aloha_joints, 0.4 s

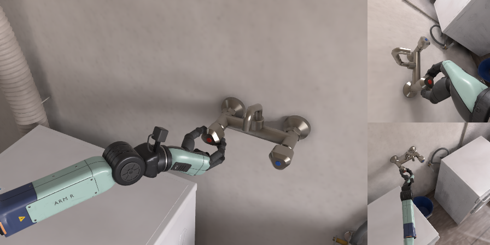R joints 63 -76 95 57 67 20 121, 153 865 1055, -1 100 0, 89 1 -45, 35, tips 16 22 124, 24 72 126, 6 72 125, -11 43 56, -22 42 51. Camera 456 178 1667, -38 70 -60, 88 48 0
[1.108, -1.335, 1.649, 0.996, 1.176, 0.342, 2.112, 0.36, 0.016, 0.022, 0.124, 0.024, 0.072, 0.126, 0.006, 0.072, 0.125, -0.011, 0.043, 0.056, -0.022, 0.042, 0.051]

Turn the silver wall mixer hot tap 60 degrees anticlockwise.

[1.100, -1.332, 1.653, 1.012, 1.176, 0.331, 2.095, 0.41, 0.017, 0.019, 0.124, 0.022, 0.077, 0.126, 0.006, 0.074, 0.125, -0.010, 0.043, 0.056, -0.021, 0.042, 0.051]
